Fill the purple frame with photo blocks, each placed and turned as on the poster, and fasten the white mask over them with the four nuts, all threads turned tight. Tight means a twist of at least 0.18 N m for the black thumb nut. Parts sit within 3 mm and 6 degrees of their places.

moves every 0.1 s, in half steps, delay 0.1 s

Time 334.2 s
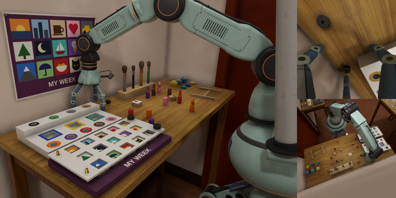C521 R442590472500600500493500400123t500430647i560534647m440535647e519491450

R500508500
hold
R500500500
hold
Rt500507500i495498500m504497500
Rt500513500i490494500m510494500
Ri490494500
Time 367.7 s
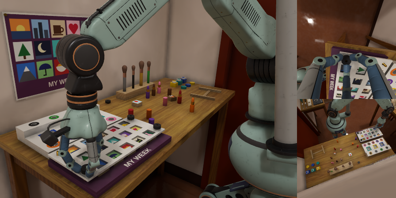C521 R470582355501600500453500588020t500481646i515509647m485509647e530473397

R502500501500618500500
R503500500500618500500
R501500498500616500500
R501500498500590500500
R501500498500544500500i485496493m511493494
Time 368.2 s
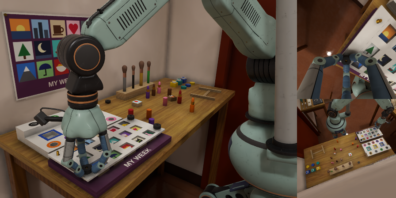C521 R470583356500600500557500582020t500481646i515509647m485509647e530473397

hold
hold
Rt500506497i488497495m509495495
R500498500500488500500t500502499i496499498m503498498
R500498500500448500500t500499500i501500500m499500500
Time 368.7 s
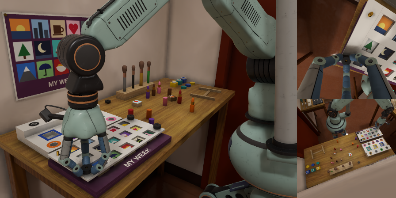C521 R470583356500600500565500576020t500481646i515509647m484509646e530473397

R501498498500404500500t500497500i503501500m498502500
R501498498500386500500t500495500i504502500m497503500
R500500500500382500500t500496500
R500500500502382501500t500499500i502500500
R500500500502382501500i503501500m498501500
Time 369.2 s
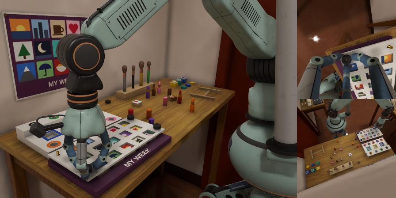C521 R470582355501600500478500597029t500476646i518512647m481511647e530473397

R500500500500382500500
R499500502500382500500t500499500
R499500502500382500500i501500500
R500500500500382500500
R500500500502382501500
